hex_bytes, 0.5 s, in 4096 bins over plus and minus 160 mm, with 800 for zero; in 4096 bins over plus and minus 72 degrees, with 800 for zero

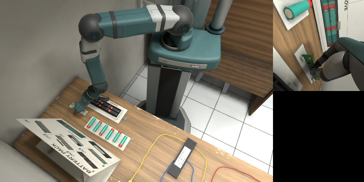R -354 1004 560, -50 78 37, -57 3 -82, 0, tips 15 40 124, 17 52 125, 6 44 66. Base. Camera 1832, -1 83 55, 100 2 0

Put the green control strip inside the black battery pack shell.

9AA6215427777EC86EFFF8008008008008008008008017D8800800800
